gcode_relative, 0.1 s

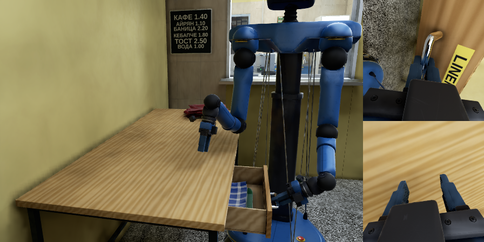R 481 -305 894, 33 -8 -94, 94 6 32, 60. L 473 31 691, 16 -85 -51, 10 -50 86, 12. Base. Camera 1701 140 1359, -88 -40 -25, -41 91 -2

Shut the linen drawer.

T2 G91 G1 X2.5 Y-12.8 Z0.0 A0.0 B0.0 C0.0 S0.0
